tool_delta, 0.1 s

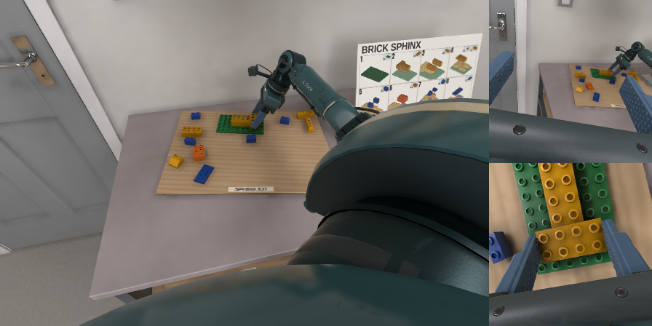R 36 453 638, -45 89 3, 7 0 100, 62. L -369 59 -44, 10 7 99, 99 5 -10, 110. Base. Head -44 47. Camera 493, 0 73 69, 100 0 0

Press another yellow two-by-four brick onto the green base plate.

R499496501500500500491 L500500500 B500500500 E500500
